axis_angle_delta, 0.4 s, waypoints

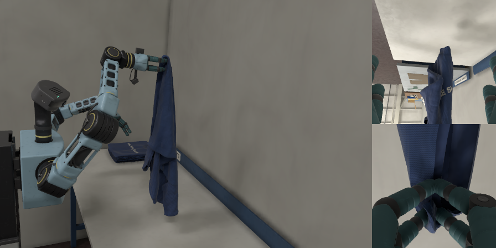R 508 -94 1605, 99 8 -8, -8 100 0, 0, tips 19 -4 131, 19 5 132, -19 8 132, -19 -9 132. L 434 300 1180, 12 -66 -75, 98 18 0, 112, tips 19 66 131, 19 -66 131, -19 -67 131, -19 66 131. Base. Camera -16 -1368 1750, 44 85 -27, 90 -44 9

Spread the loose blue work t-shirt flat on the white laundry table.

right position: 0.2 -0.1 -1.0; rotation: 0.01 -0.01 -1.00 12.9; thumb: 0.0 2.6 -1.7; index: 0.0 -3.9 -3.1; middle: 0.0 -3.9 -3.0; ring: 0.0 4.1 -3.0
left position: 0.0 0.0 0.0; rotation: 0.63 0.40 0.67 0.2; index: 0.0 0.0 0.0; middle: 0.0 0.0 0.0; ring: 0.0 0.0 0.0
base: 0.0 0.0 0.0
